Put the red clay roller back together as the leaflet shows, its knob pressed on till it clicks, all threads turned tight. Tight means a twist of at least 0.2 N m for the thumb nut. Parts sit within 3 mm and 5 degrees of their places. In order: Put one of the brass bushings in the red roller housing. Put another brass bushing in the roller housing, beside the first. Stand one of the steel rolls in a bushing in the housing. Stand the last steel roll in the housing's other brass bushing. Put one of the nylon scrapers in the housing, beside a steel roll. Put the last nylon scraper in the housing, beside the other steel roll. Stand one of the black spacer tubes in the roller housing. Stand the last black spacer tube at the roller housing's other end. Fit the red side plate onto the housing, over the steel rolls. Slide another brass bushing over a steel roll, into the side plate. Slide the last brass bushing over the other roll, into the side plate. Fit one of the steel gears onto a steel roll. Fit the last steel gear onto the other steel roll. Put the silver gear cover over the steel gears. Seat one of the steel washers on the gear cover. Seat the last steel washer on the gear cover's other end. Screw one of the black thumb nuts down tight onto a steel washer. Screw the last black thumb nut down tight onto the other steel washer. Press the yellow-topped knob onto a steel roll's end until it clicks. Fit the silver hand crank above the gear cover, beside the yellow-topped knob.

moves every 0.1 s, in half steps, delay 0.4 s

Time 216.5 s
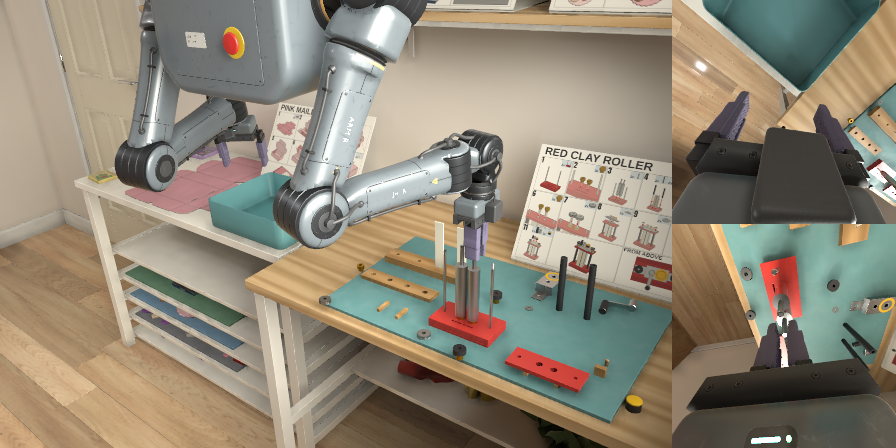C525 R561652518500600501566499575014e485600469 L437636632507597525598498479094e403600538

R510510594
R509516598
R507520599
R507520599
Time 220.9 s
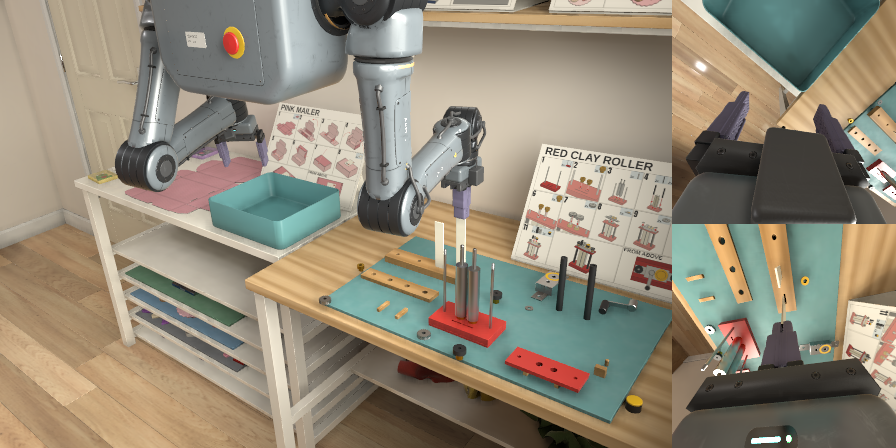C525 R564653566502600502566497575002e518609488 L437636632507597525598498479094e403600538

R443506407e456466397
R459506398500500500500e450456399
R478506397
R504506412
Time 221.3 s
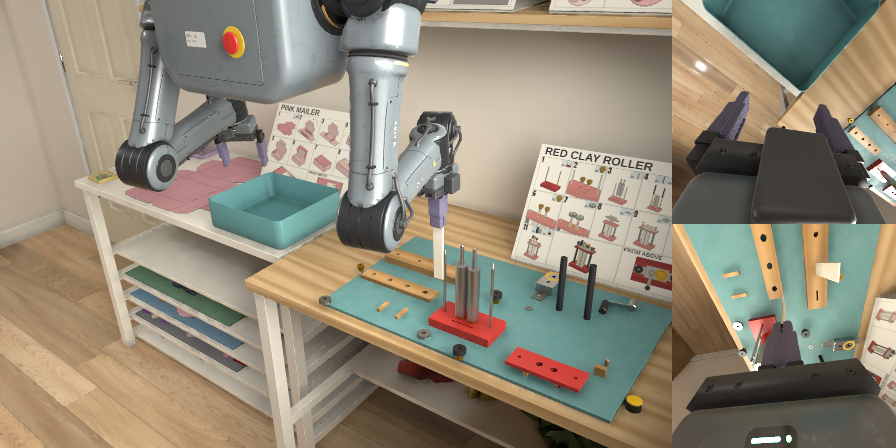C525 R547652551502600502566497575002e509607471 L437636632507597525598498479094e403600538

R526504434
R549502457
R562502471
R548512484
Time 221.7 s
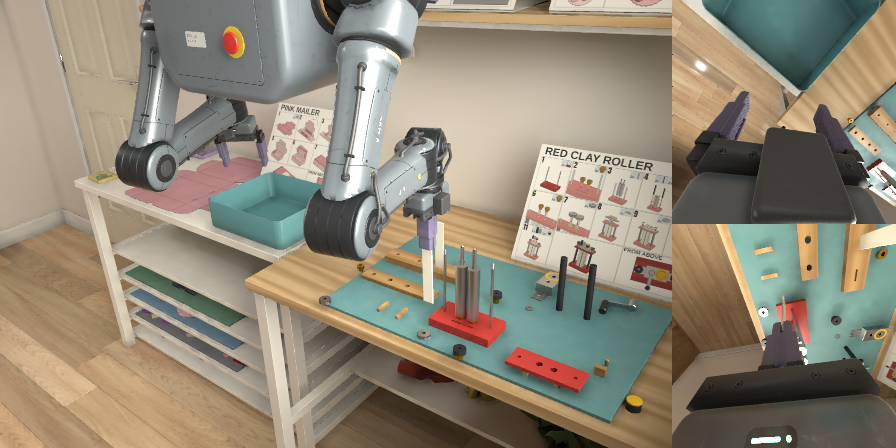C525 R540654529502600502566497575002e498598450 L437636632507597525598498479094e403600538

R527520491
R511514495
R504506500
hold
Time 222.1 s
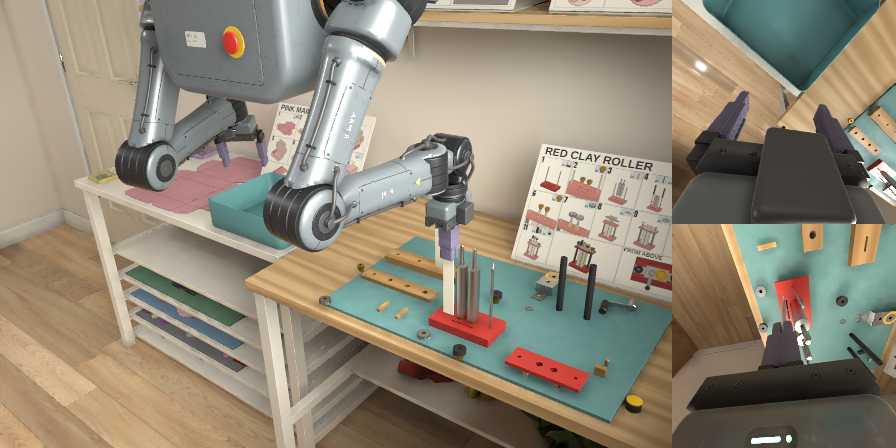C525 R550654520501600502566497575002e484595455 L437636632507597525598498479094e403600538

hold
hold
hold
hold
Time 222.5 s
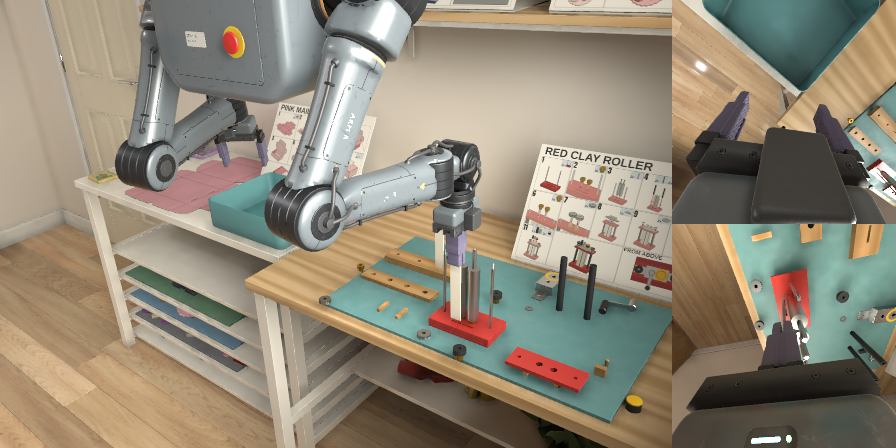C525 R552657519502600502566498575002e484596458 L437636632507597525598498479094e403600538

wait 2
R500502500
R500504500
R500506500
R500506500
R500506500
R500508500
R500508500
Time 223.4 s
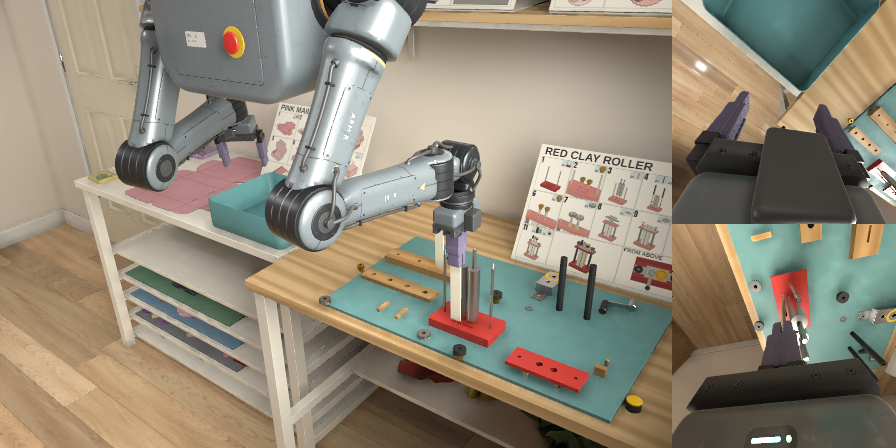C525 R552658519502600502566497575002e484596458 L437636632507597525598498479094e403600538

R500510500
R499500498
hold
hold
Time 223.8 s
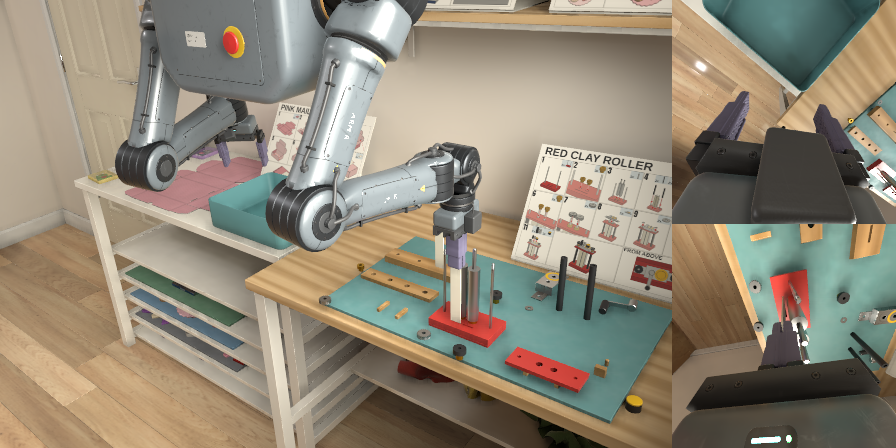C525 R552659519502600502566497575002e484596458 L437636632507597525598498479094e403600538

R500500500
hold
hold
hold
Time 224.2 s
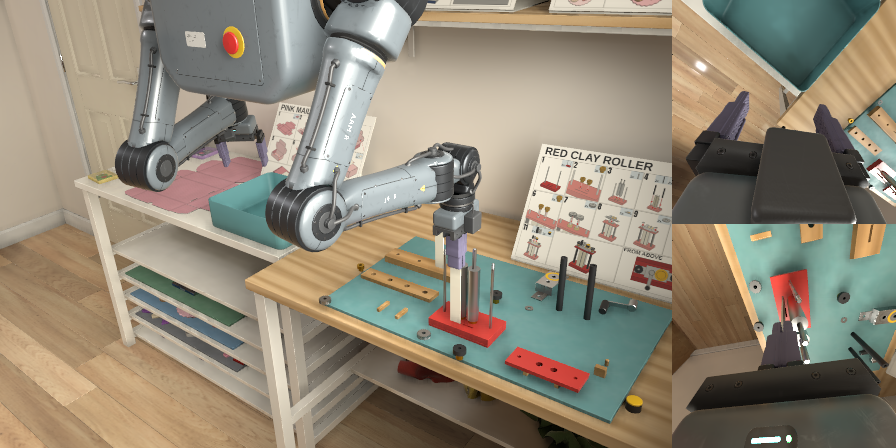C525 R552659519502600502566497575002e484596458 L437636632507597525598498479094e403600538

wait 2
R500498500
R500496500
R500496500
R500498500499500498500
hold
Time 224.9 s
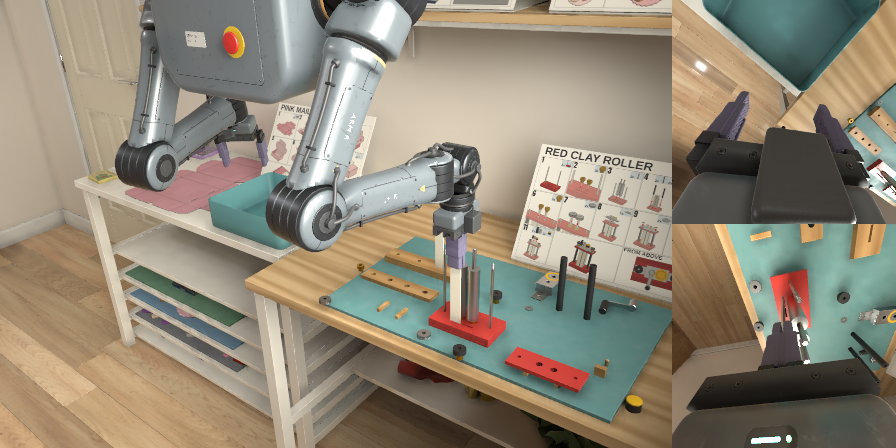C525 R552659519502600502566497575002e484596458 L437636632507597525598498479094e403600538

R502502499
R501506502
R501508502
R500510500
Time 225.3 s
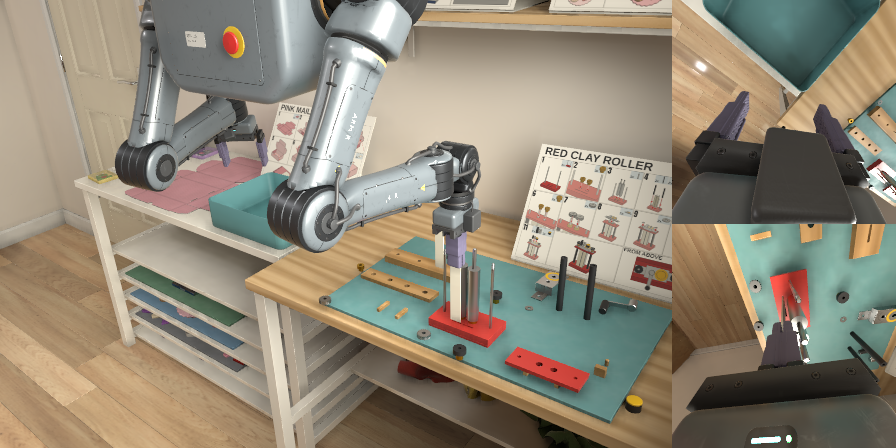C525 R552658519503600501566497575002e485596457 L437636632507597525598498479094e403600538

R500510500
R500508500
hold
hold
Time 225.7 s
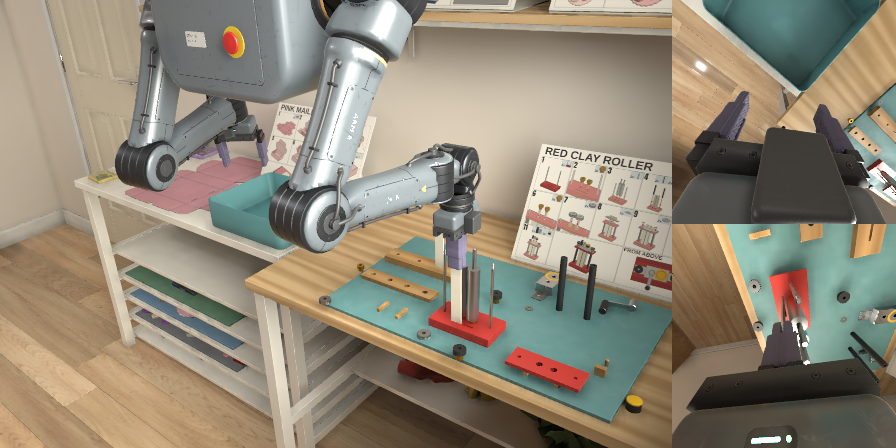C525 R552659519502600501566497575002e486596456 L437636632507597525598498479094e403600538

hold
R500500500500500500510
R500500500500500500507
hold
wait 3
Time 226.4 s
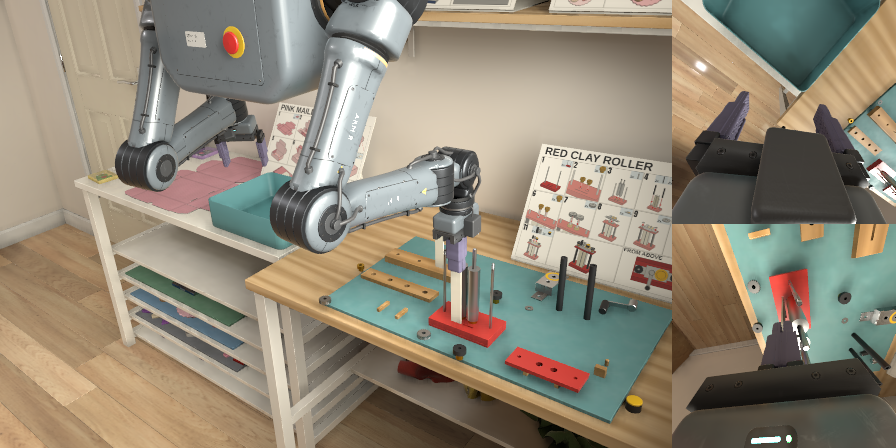C525 R552661519503600501566497575002e486596456 L437636632507597525598498479094e403600538

R500492500
R500476500
R500452500
R500428500
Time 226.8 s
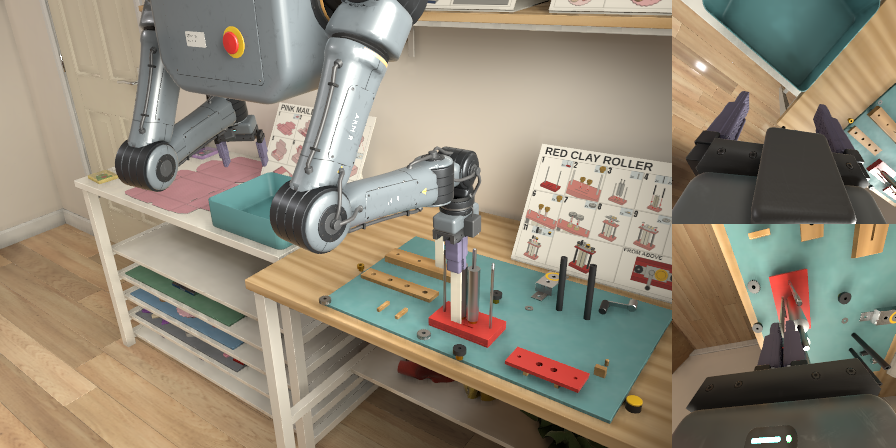C525 R552661519503600501566497575008e486596456 L437636632507597525598498479094e403600538

R500430522500500500507
R502458560
R505490593499500503500
R505512604
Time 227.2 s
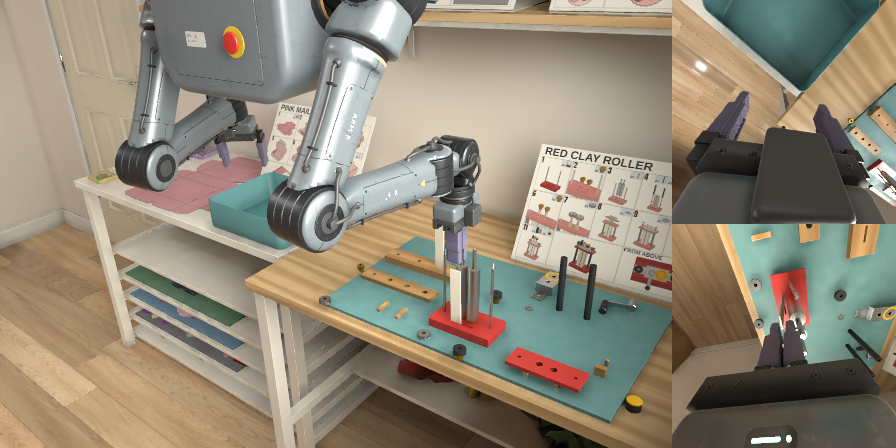C525 R552653519503600502566497575008e485596457 L437636632507597525598498479094e403600538

R504520607
R502522608
R503522610
R503524610499500503500
